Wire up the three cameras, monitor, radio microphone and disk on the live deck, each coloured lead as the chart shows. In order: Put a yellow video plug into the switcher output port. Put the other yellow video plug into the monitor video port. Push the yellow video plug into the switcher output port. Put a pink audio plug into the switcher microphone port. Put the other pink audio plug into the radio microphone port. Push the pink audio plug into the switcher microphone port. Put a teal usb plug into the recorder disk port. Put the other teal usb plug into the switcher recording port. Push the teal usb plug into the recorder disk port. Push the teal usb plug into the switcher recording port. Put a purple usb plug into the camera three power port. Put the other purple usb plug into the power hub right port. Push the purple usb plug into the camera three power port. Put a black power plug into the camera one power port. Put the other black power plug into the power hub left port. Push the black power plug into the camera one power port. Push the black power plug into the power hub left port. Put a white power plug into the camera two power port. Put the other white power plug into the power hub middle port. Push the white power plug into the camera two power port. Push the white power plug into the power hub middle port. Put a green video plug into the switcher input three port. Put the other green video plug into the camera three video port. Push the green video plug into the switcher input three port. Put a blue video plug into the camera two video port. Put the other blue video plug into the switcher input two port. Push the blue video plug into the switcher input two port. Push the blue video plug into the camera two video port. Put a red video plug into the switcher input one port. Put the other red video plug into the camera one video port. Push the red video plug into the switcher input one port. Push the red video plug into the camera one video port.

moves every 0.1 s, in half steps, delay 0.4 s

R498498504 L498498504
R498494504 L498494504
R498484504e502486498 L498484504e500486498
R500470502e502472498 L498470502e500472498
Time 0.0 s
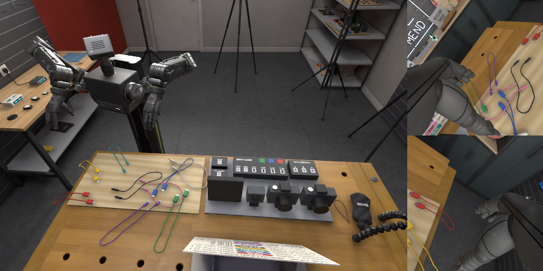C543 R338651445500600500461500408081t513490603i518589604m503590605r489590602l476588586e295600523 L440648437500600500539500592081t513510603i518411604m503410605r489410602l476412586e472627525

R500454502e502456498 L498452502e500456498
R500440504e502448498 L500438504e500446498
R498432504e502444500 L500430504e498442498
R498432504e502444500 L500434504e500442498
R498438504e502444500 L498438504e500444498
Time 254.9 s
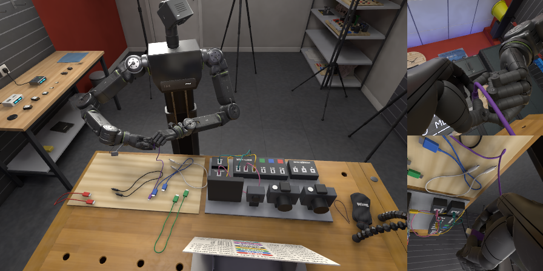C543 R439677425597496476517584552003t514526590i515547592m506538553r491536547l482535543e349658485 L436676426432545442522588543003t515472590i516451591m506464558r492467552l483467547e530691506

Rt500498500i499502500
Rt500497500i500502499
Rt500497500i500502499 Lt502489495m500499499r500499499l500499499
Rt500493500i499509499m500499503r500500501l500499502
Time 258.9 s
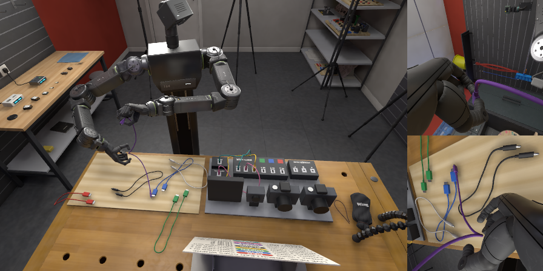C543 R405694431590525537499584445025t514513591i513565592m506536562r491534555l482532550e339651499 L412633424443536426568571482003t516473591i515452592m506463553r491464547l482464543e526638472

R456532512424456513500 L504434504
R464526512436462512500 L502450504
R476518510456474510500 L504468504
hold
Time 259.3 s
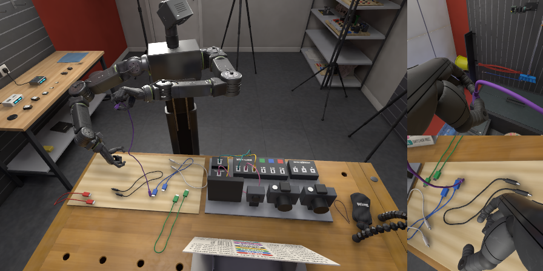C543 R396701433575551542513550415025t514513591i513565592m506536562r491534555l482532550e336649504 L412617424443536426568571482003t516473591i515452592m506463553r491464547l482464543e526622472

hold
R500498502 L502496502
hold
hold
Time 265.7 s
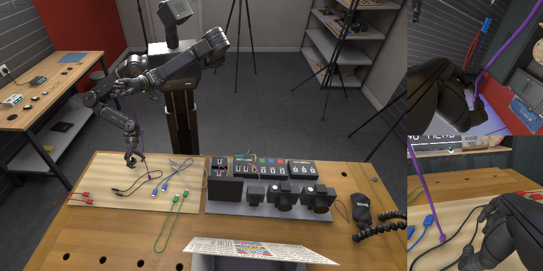C543 R413714430555567451441490420025t514513591i513565592m506536562r491534555l482532550e342669513 L420605420497465406599485502003t515473591i515452591m506463553r491464547l482464543e510585484

hold
hold
R500500504
hold
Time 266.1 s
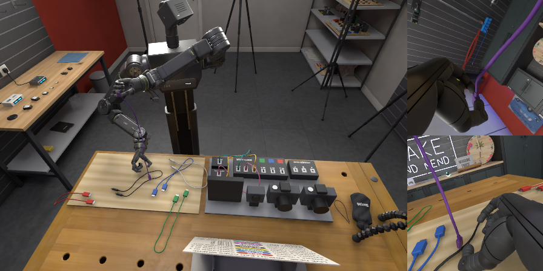C543 R420718426557552436433483427025t514513591i513565592m506536562r491534555l482532550e355686519 L421605420497465406599485502003t515473591i515452591m506463553r491464547l482464543e510585484

hold
R508506494t500505500i500495500
R516514484
R524522474i501495500
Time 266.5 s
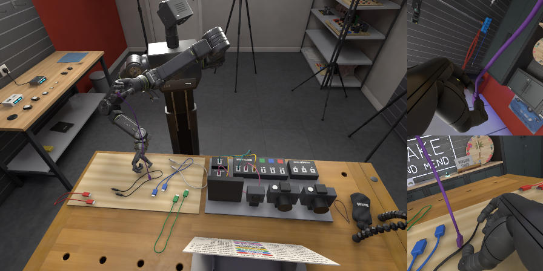C543 R420719426557552436433483428025t514513591i513565592m506536562r491534555l482532550e356686519 L420605420497465406599485502003t515473591i515452591m506463553r491464547l482464543e510585484

R528526468500498500500i501495500
R528526470i501495500
R524520476t500502500i500495500
R516512486t501503500i501495500
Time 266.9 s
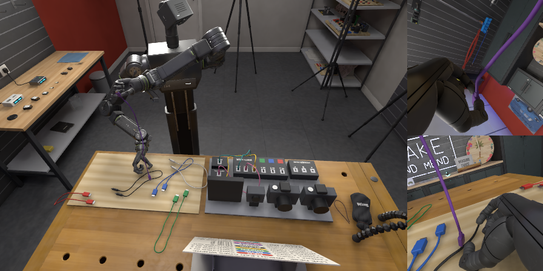C543 R421721423557551436433483428018t514518591i514560592m506536562r491534555l482532550e358688518 L420605420497465406599485502003t515473591i515452591m506463553r491464547l482464543e510585484

Rt501504500i501495500
Rt501504500i501495500
Rt500504500i500495500
Rt500504500i500495500
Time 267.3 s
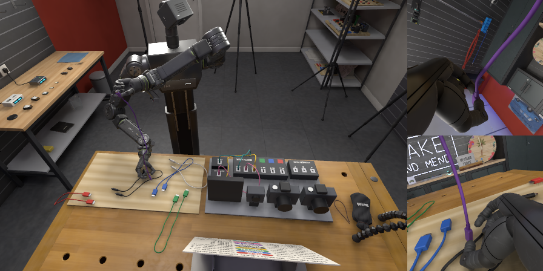C543 R425724419557551436434483427013t514520591i514555592m506536562r491534555l482532550e363691516 L420605420497465406599485502003t515473591i515452591m506463553r491464547l482464543e510585484

Rt500504499i500495500
Rt500504500i500495500
Ri501495499
Rt500504500i501495499
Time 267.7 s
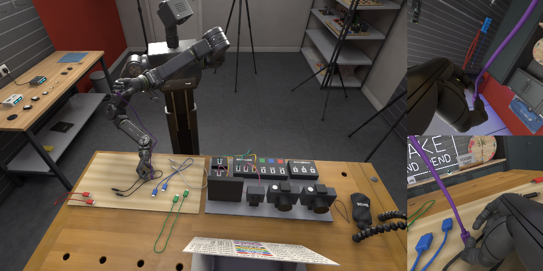C543 R425725419557552436434483427005t514525591i515548592m506536562r491534555l482532550e364692515 L420605420497465406599485502003t515473591i515452591m506463553r491464547l482464543e510585484

Rt500505500i501495499
Rt500505499
Rt500505499i500498499
Rt500506499
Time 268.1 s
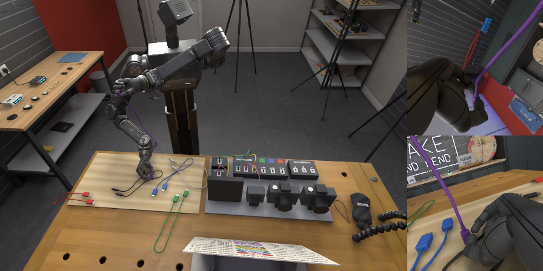C543 R425725419557552436434483427000t514528591i516543592m506536562r491534555l482532550e364692515 L420605420497465406599485502003t515473591i515452591m506463553r491464547l482464543e510585484

hold
Rt501506499
Rt501499499i500505500
Rt501493499i499510500
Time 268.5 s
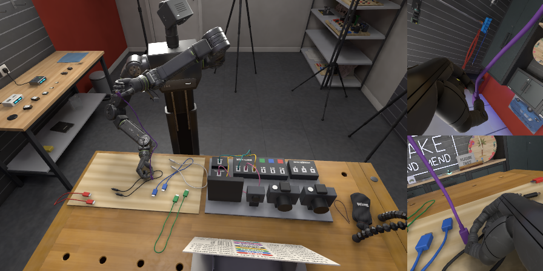C543 R425725419557552436434483427000t514532591i516541592m506536562r491534555l482532550e364692515 L420605420497465406599485502003t515473591i515452591m506463553r491464547l482464543e510585484

Rt500488500i498515500
Rt499484500i498517499
Rt499486500i498514500l500501500
hold
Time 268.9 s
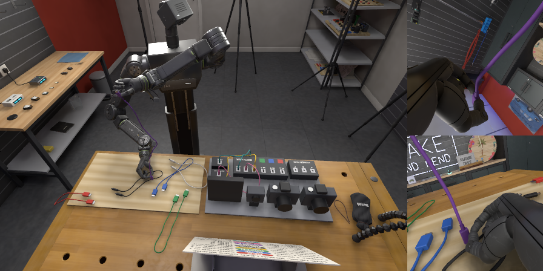C543 R425725419557552436434483427000t514533591i516544592m506536562r491534555l482532550e364692515 L420605420497465406599485502003t515473591i515452591m506463553r491464547l482464543e510585484

Ri499504500
hold
Rt500499499
hold
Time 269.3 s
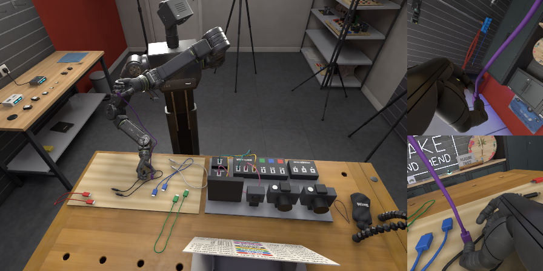C543 R425724419557552436434483427023t514515591i513564592m506536562r491534555l482533550e364692515 L420605420497465406599485502003t515473591i515452591m506463553r491464547l482464543e510585484

hold
Rl500499500
R496496506
R482484522
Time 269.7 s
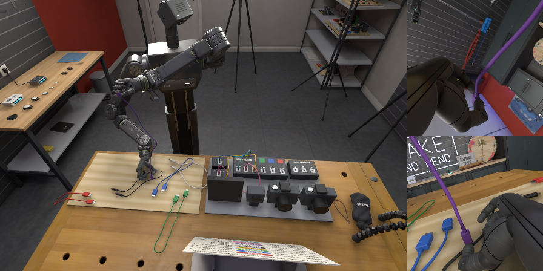C543 R426724419557552436434483427025t514514591i513566592m506536562r491534555l482533550e364692515 L420605420497465406599485502003t515473591i515452591m506463553r491464547l482464543e510585484

R468470538e456472524
R458460552e442460532
R460458554e444456530
R472470538e462468520
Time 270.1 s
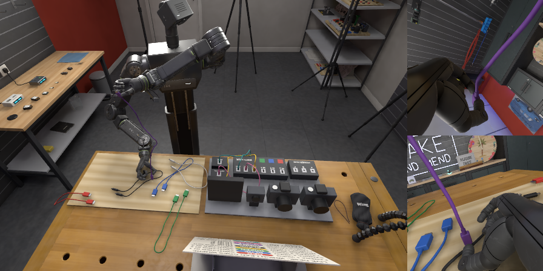C543 R425724419557552436434483427025t514513590i513566592m506536562r492534555l482533550e364692515 L420605420497465406599485502003t515473591i515452591m506463553r491464547l482464543e510585484

Re480482510
hold
hold
hold
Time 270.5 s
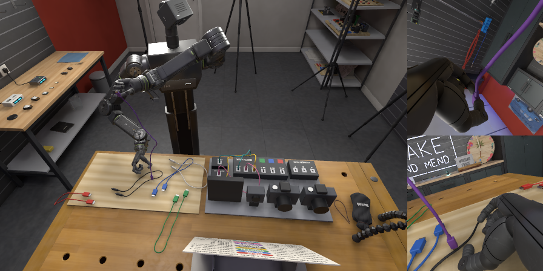C543 R418718427557552436434484427025t514513590i513566592m506536562r492534555l482532550e354685520 L420605420497465406599485502003t515473591i515452591m506463553r491464547l482464543e510585484

hold
L502490502502508502500
L506486500504516502500
L510484494506530506500
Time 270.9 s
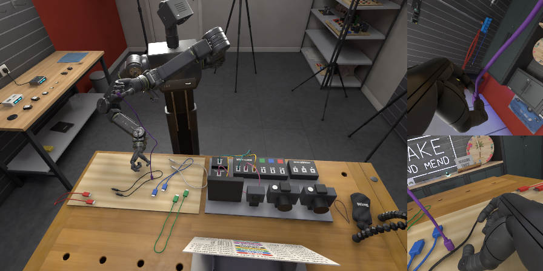C543 R418718427557552436434484427025t514513590i513566592m506536562r492534555l482532550e353684521 L421605419497465406599485502003t515473591i515452591m506463553r491464547l482464543e510585483

L514488490510542508500
L516494488510550508500
R502498502 L518498488512552508500
L516502490510548508500
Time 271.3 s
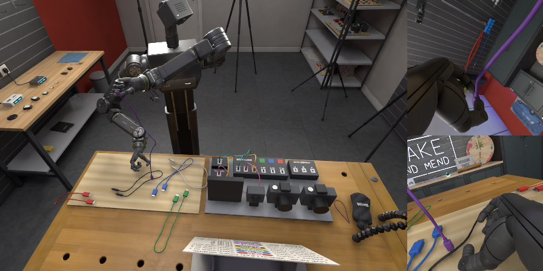C543 R417718427557552436434484427025t514513590i513566592m506536562r492534555l482532550e353684521 L420604419493466406599486497003t515473591i516452591m506463553r491464547l482464543e512585483

L516506490508542506500
L514510492506532506500
L512512494504522504500
L508510496
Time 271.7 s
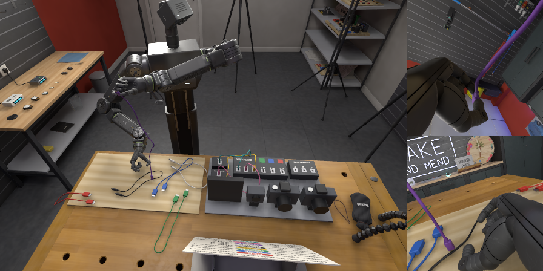C543 R418718427557552436434484427025t514513590i513566592m506536562r492534555l482532550e353684521 L421603417468471410595493468003t515473591i516452591m506463553r491464547l482464543e526599478

hold
hold
L502500504498502500500
hold
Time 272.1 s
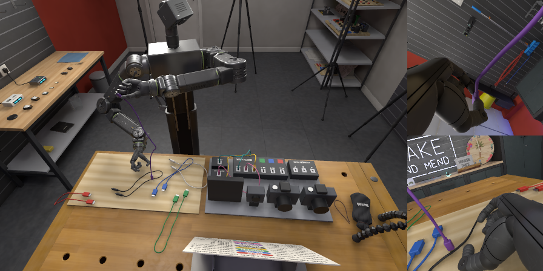C543 R418718427557552436434484427025t514513590i513566592m506536562r492534555l482532550e353684521 L422604416456473414589496455003t515473591i516452591m506463553r491464547l482464543e530612474

L504498504
hold
hold
hold
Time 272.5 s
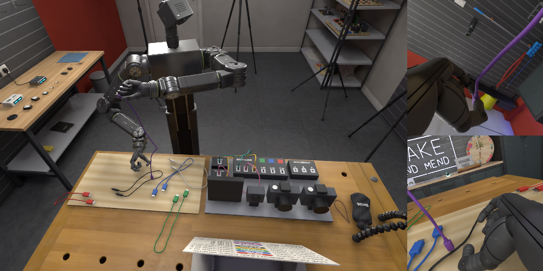C543 R418718427557552436434483427025t514513590i513566592m506536562r492534555l482532550e353684521 L422605416455473415589496454003t515473591i516452591m506463553r491464547l482464543e531617474

hold
L502498506
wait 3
L502486504
L502474504
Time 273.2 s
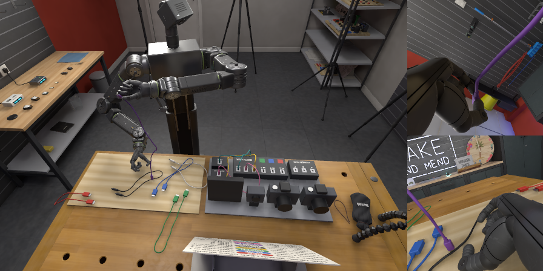C543 R418718427557552436434483427025t514513590i513566592m506536562r492534555l482532550e353684521 L423605416454472415589496454003t515473591i516452591m506463553r491464547l482464543e531617474

L504456502504502504500
L504448500510504510500
L508450496520508520500
L510462492526510526500
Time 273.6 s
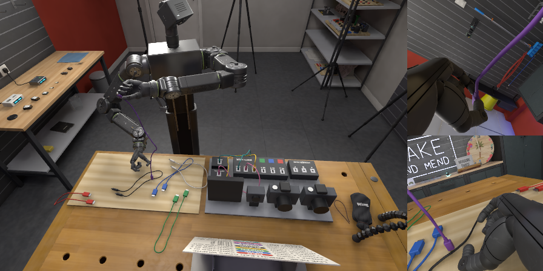C543 R418718427557552436434483427025t514513590i513566592m506536562r492534555l482532550e353684521 L423603416454472415589496454003t515473591i516452591m506463553r491464547l482464543e531616474

L514476488530512532500
L514484488532514534500
L514490486534514536500
L514494486534514536500
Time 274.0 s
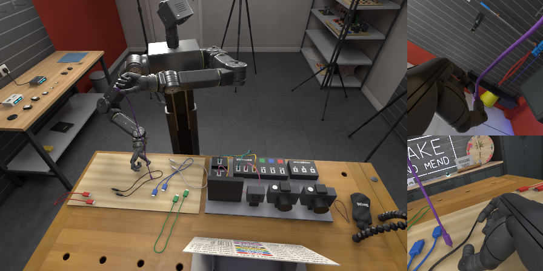C543 R418718427557552436434483427025t514513590i513566592m506536562r492534555l482532550e353684521 L423596415454476415587507451003t515473591i516452591m506463553r491464547l482464543e530617473

L514496486534514536500
L514498486532514536500
L514500486534512536500
L512502486534512536500
